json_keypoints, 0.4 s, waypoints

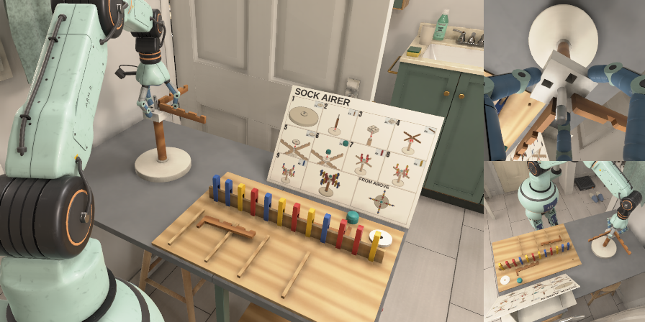R 625 36 1023, 0 0 -100, 95 -32 0, 61, tips 0 -37 141, 34 19 142, -35 19 143. Base. Camera -402 -337 1540, 83 10 -55, 12 -99 0
{"arm": {"points": [625.4, 36.4, 1143.0, 587.0, 49.5, 1023.0, 663.5, 23.3, 1022.9], "thumb": [0.0, -37.0, 141.1], "index": [34.1, 18.5, 141.7], "middle": [-34.5, 19.2, 143.2]}, "base": [0.0, 0.0, 0.000]}

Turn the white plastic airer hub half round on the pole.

{"arm": {"points": [625.0, 38.3, 1143.9, 594.5, 25.2, 1023.9, 655.4, 51.2, 1023.8], "thumb": [0.0, -27.1, 137.8], "index": [18.4, 10.8, 136.5], "middle": [-18.6, 11.6, 138.4]}}
